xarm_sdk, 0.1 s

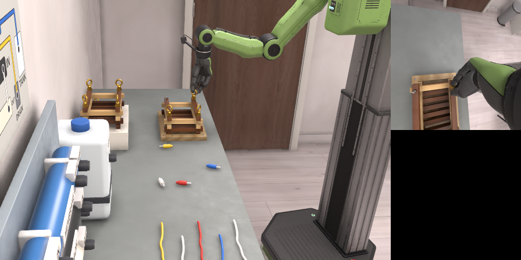R 598 -179 126, 44 39 -81, -58 -56 -59, 7, tips 13 34 126, 21 55 126, 4 57 127, -10 40 66. Base. Camera 1124 1484 784, -28 -86 -43, -96 29 5
arm.set_servo_cartesian([598.2, -179.1, 126.3, -144.2, -1.2, -46.9])
arm.set_gripper_position(60)
arm.move_thumb(13.5, 34.4, 125.6)
arm.move_index(21.2, 55.5, 125.7)
arm.move_middle(4.0, 57.0, 127.0)
arm.move_ring(-10.0, 40.1, 65.5)
base.move(0.0, 0.0, 0.0)

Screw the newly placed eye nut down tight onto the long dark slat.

arm.set_servo_cartesian([597.6, -175.9, 125.3, -143.2, -0.3, -69.9])
arm.set_gripper_position(0)
arm.move_thumb(11.6, 50.1, 119.6)
arm.move_index(20.2, 50.2, 124.5)
arm.move_middle(4.6, 49.1, 123.9)
arm.move_ring(-10.0, 40.1, 65.6)
base.move(0.1, 0.0, 0.0)
